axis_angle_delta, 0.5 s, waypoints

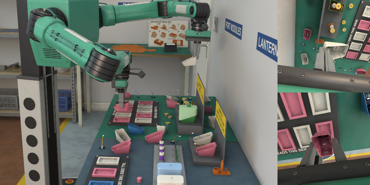R 351 -72 886, -1 1 -100, 24 -97 -1, 38. L 645 132 1087, -3 -1 -100, -97 -26 3, 0. Base. Camera 890 -1567 1382, -28 92 -27, 96 30 1

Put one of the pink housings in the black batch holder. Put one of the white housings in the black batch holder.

right position: 0.0 0.0 -0.1; rotation: -0.07 0.26 0.96 0.1; gripper: 3.5
left position: -18.6 1.9 -1.5; rotation: -0.20 0.97 -0.15 5.7; gripper: 0.0
